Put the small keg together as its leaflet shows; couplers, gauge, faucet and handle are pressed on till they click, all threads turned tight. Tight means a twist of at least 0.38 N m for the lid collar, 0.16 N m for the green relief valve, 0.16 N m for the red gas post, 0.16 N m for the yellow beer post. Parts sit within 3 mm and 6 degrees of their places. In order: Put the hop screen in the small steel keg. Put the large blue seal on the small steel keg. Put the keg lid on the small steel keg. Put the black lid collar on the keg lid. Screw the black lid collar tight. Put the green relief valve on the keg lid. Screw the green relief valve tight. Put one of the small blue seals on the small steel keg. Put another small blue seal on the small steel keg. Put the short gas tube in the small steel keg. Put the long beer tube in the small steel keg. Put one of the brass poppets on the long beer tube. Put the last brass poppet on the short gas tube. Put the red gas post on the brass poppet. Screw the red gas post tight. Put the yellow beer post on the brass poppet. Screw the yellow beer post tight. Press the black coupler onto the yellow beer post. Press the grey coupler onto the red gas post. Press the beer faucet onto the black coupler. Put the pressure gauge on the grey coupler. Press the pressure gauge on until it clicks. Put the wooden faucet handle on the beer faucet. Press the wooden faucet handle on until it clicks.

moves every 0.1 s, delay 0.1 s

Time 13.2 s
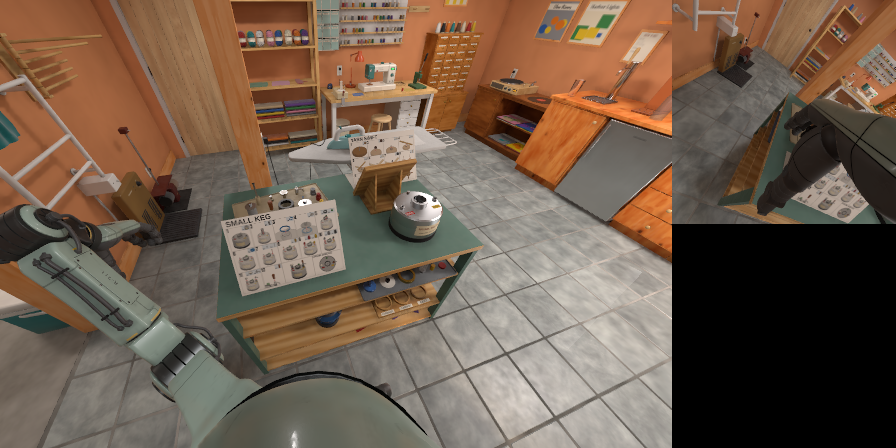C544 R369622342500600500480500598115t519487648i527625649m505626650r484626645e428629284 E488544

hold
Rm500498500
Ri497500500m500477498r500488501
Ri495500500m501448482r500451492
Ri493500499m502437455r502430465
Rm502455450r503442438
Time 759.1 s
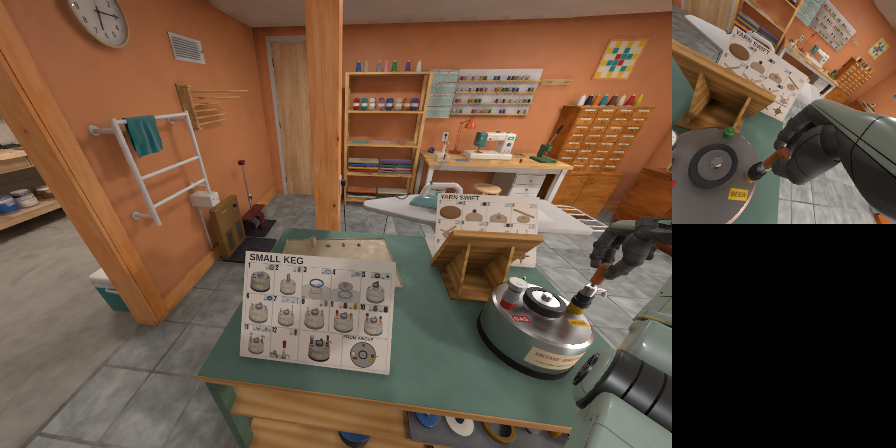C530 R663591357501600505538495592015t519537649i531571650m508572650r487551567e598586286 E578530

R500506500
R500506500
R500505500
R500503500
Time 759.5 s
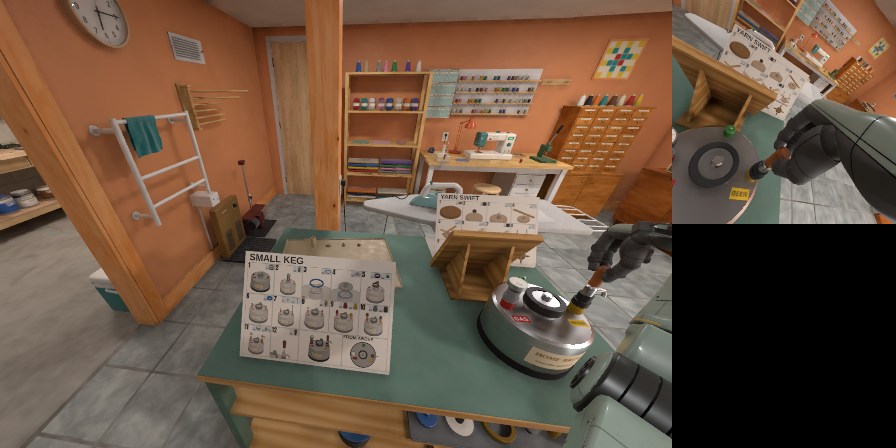C530 R663593357501600505538495592015t519537649i531571650m508572650r487551567e597588286 E578530

hold
hold
Rt501508498i499495499m500497499
R500501500t501500500i500499500m500499500
Rt500499500i500501500m500501500
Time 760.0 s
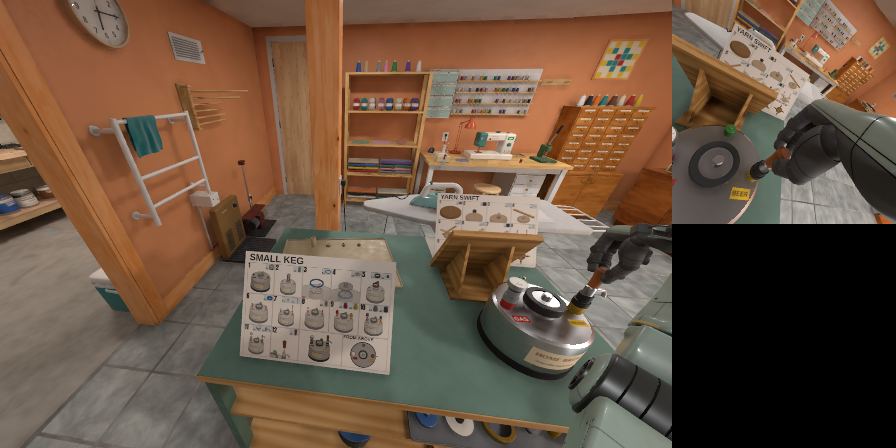C530 R663594357501600505538495592016t519537649i531572650m508573650r487551567e597589286 E578530

hold
Rt500499500i500501500m500501500
Ri500501500m500501500
Rt500495500i500505500m500506500r500500501
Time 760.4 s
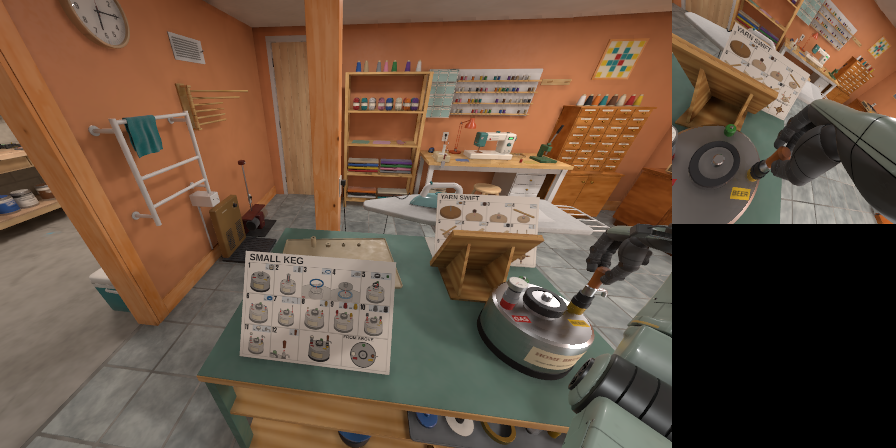C530 R663594357501600505538495592019t519535649i531573651m508574650r487551567e597589286 E578530

Rt500494499i499509499m500507499r500498506
Rt500496500i500507500m500506500r500497508
Rt500499500i500503500r500497508
Rt500501500r500499506
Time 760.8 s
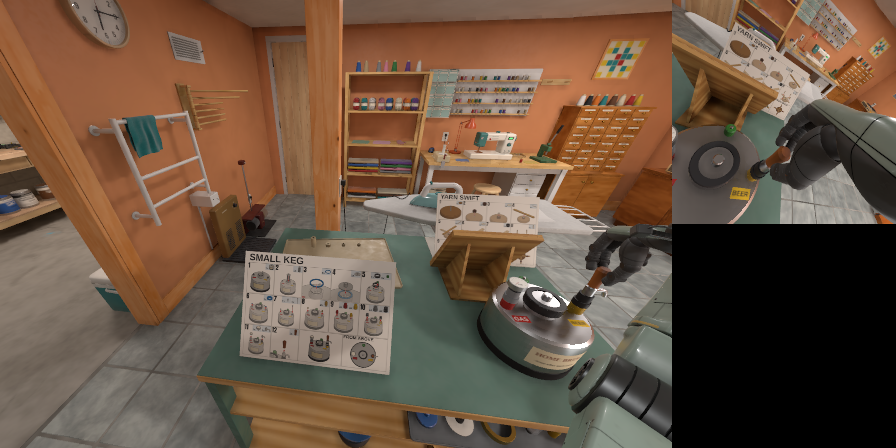C530 R663594357501600505538495592032t519530649i531581650m508581650r487549573e597589286 E578530

Rr500500504
R500496500
R500489500
R500484500r500500501
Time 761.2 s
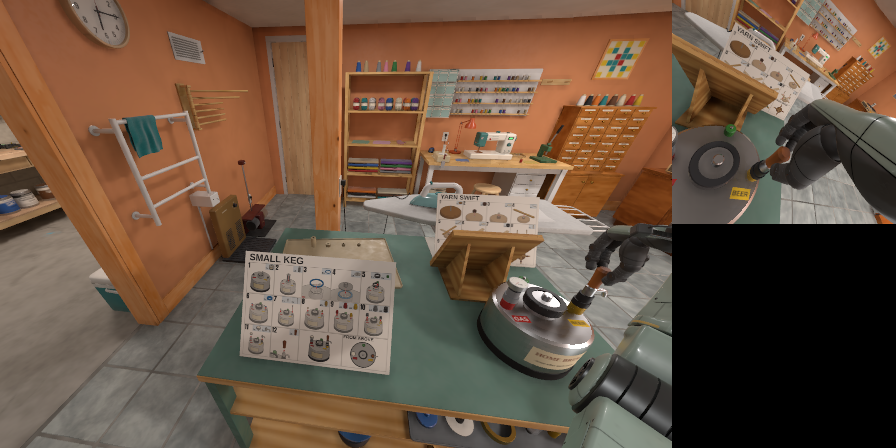C530 R663593357501600505538495592031t519531649i531581650m508582650r487548579e597588286 E578530

R499483499
R500486499
R500494500
hold
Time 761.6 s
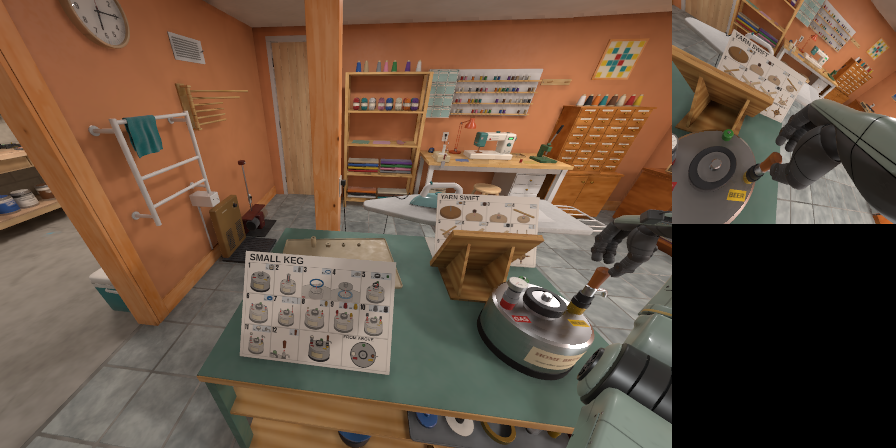C530 R663587356501600505538495592031t519531649i531581650m508582650r487548580e598583286 E578530

hold
hold
Rt500503500i500495500m500496500
Rt500505500i500493500m500494500
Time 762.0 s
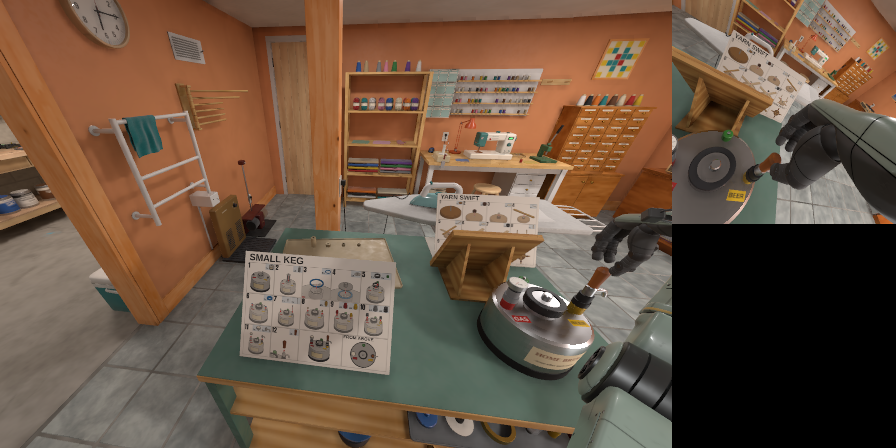C530 R663586357501600505538495592031t519531649i531581650m508581650r487548580e598583286 E578530

Ri500493499
Rt500504500i500493499m500494499
Rt500504500i500494500m500494500
Rt500504500
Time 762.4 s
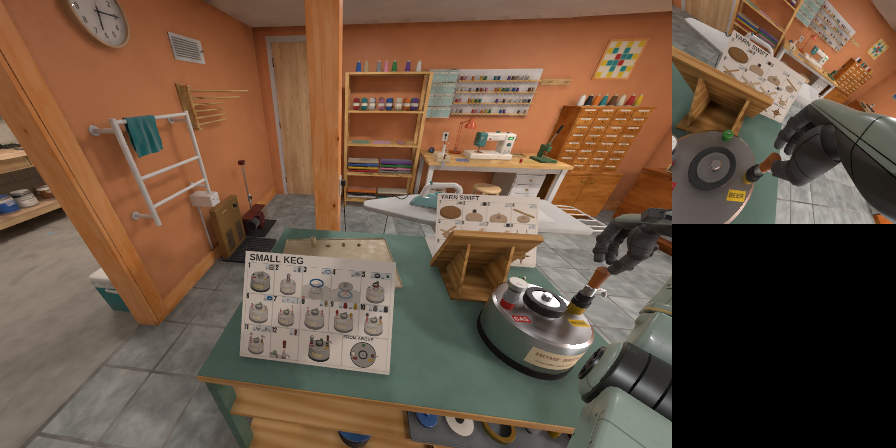C530 R663586357501600505538495592017t520537649i531572650m508574650r487548580e598583286 E578530

Rt500504500i500495500m500495500
Rt500504500i500494500m500495500
Rt500504500i500494500m500495500
Rt500504500m500495500
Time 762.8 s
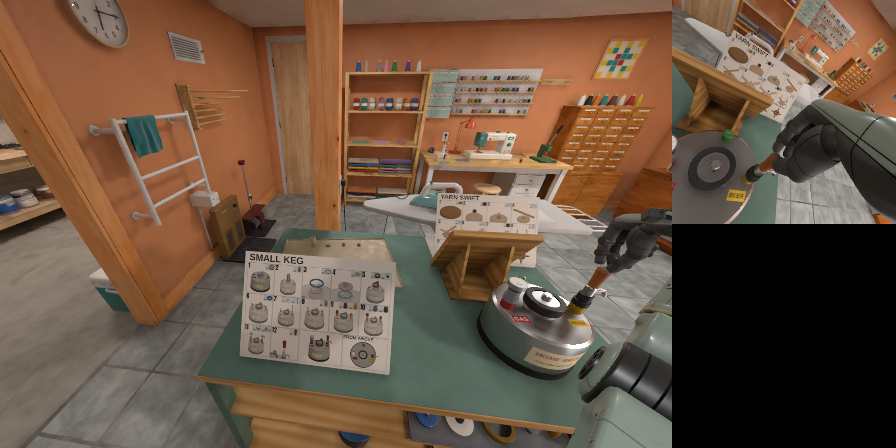C530 R663586357501600505538495592006t520542649i531565650m508567650r487548580e598583286 E578530

Rt500504500m500495500
Rt500504500
R500501500t500505500
R501504501497500500500t500505500
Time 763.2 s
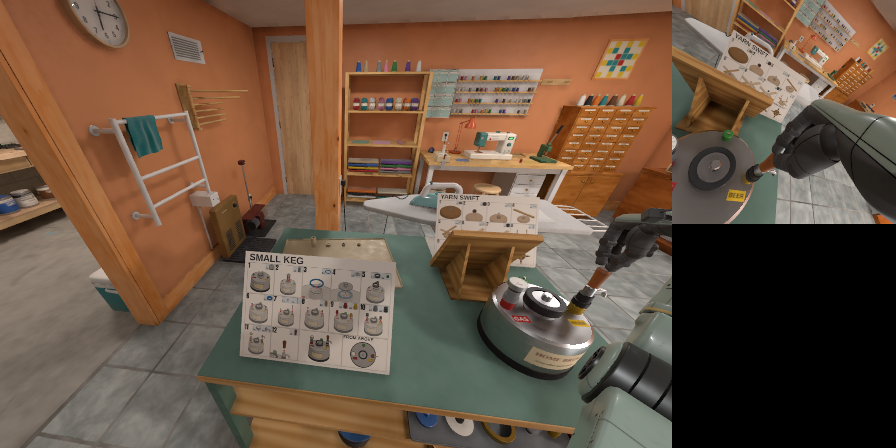C530 R663586357501600505538495592000t520546649i531562650m508562650r487548580e598583286 E578530

R501506501496500501500t500502499i499498499m500498499r500500499
R500507501497500501500t500506498i499496499m500497498r500501497
R500510500t500505498i499497499r500500496
R500513500i499496499m500497500r500500496
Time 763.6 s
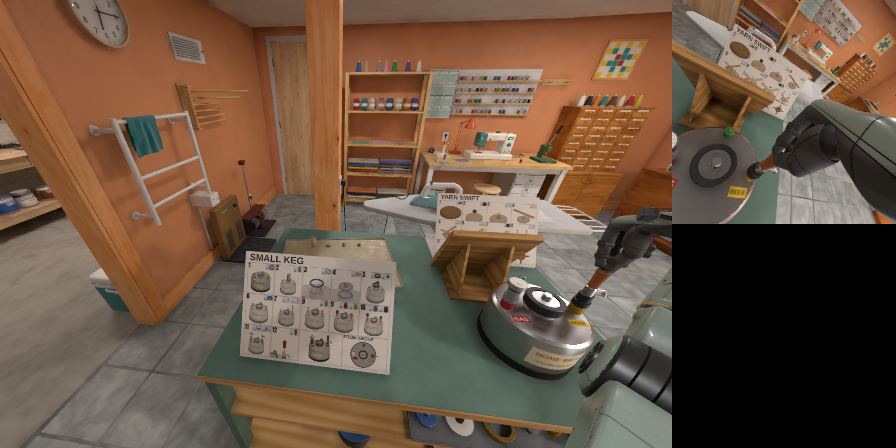C530 R663588357500600501538499592000t520548649i531561650m508560648r487549578e598581287 E578530

R501516501499500501500i499496499r500500497
R501519501r500501497
R500523500
R501527500r500501498
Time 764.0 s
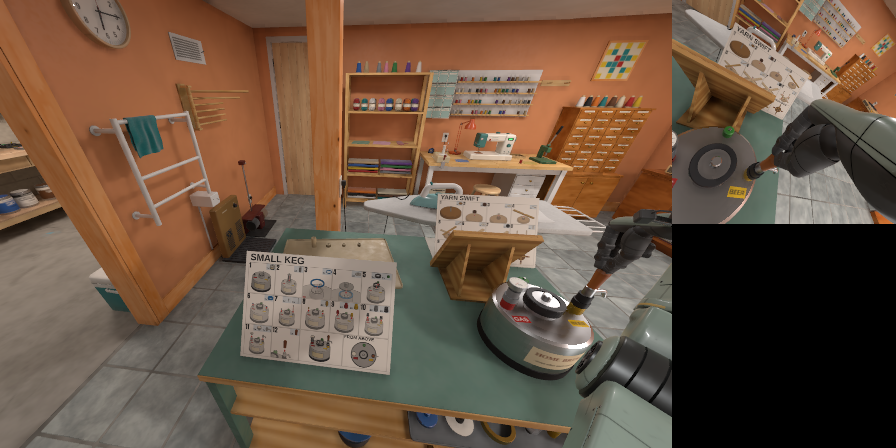C529 R664588357502600501538498592000t519548649i530560650m508559648r487549573e598581288 E578530

R501530500
R502533500
R502535501
hold
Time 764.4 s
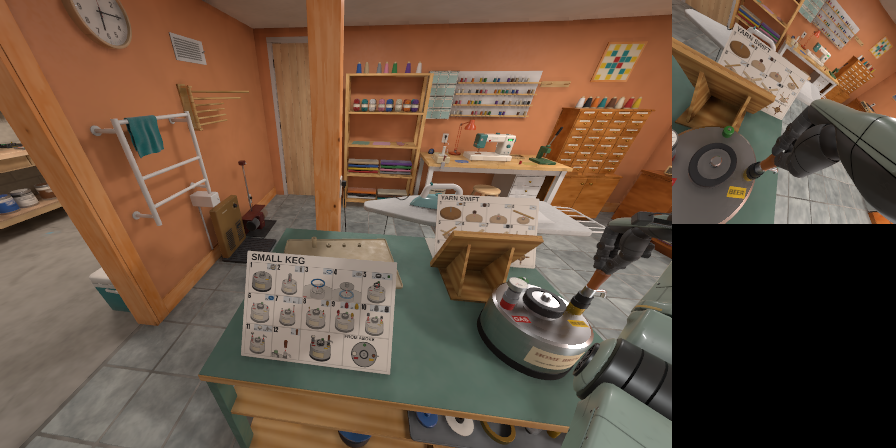C529 R664589358503600502538497592000t519548648i530560650m508559648r487550572e598583288 E578530

R502529501
R502519501
R502509501
R501500500
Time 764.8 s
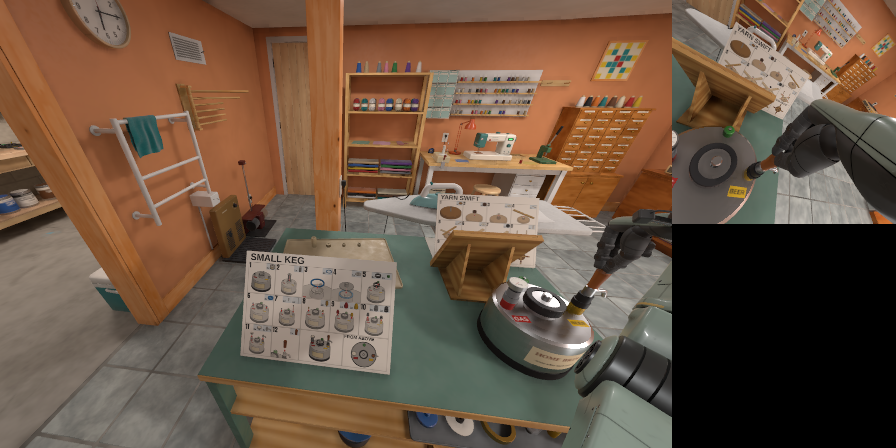C529 R663588357501600501538499592000t519548648i530560650m508558648r487550572e598581288 E578530

R501493499
R501488499t501507498i500499499m500500499
R500489499
R499495499t501509497i499498498r500500499
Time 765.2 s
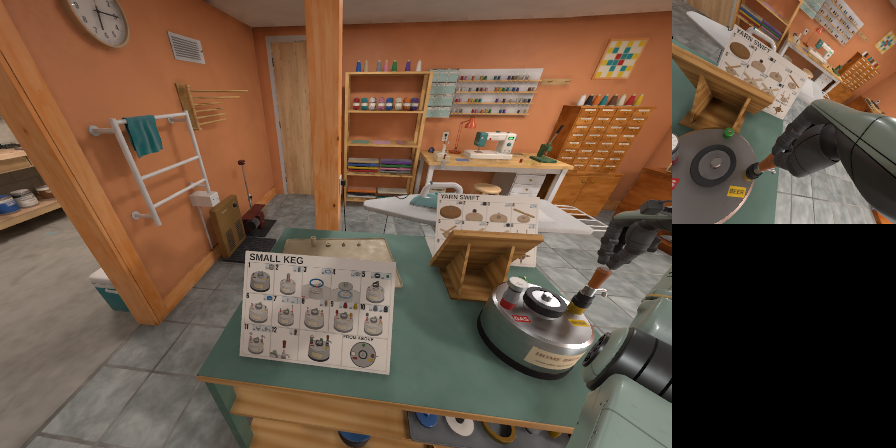C530 R663585357500600500538500592000t520548648i531560650m508559649r487550572e598577287 E578530

R500499500t501509497i499496498m500497499r500501497
hold
Rr500501497
R500493498t500505498i499499499m500501499r500500499
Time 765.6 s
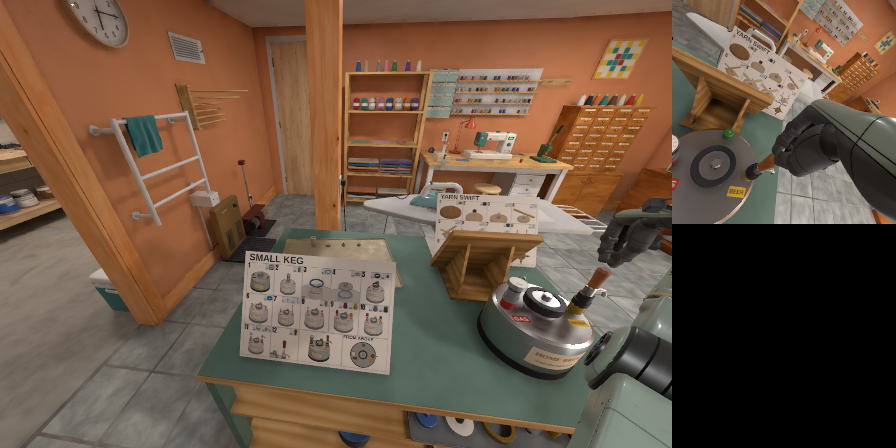C530 R663584357500600500538500592000t520550648i531561649m508560649r487551569e598576287 E578530

R500482495500501500500t500490501i502513502m501515502r500498504
R500472490500502500500t499473501i501528501m500525501r500500508
R500465484500502500500t499468501i501530501m500528501r500500508
R500463480500502500500i498522499m499522500r500499507
